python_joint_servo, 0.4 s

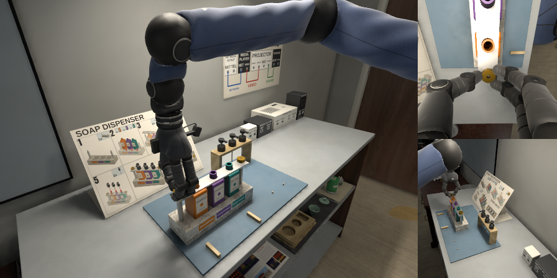R joints 112 -15 -95 82 -82 22 4, 605 378 987, 0 0 -100, -100 -7 0, 16, tips 0 -21 176, 15 19 177, -15 16 177. Torso joints 582. Base. Camera 165 552 1341, 77 -48 -42, -54 -84 -3
arm.servo_j([1.950, -0.261, -1.660, 1.439, -1.429, 0.385, 0.069])
arm.gripper.move(0.016)
arm.move_thumb(0.000, -0.021, 0.176)
arm.move_index(0.015, 0.019, 0.177)
arm.move_middle(-0.015, 0.016, 0.177)
torso.move(0.582)
base.move(0.000, 0.000, 0.000)

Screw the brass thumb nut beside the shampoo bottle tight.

arm.servo_j([1.961, -0.259, -1.673, 1.443, -1.416, 0.402, 0.752])
arm.gripper.move(0.001)
arm.move_thumb(0.000, -0.007, 0.171)
arm.move_index(0.015, 0.007, 0.173)
arm.move_middle(-0.015, 0.007, 0.174)
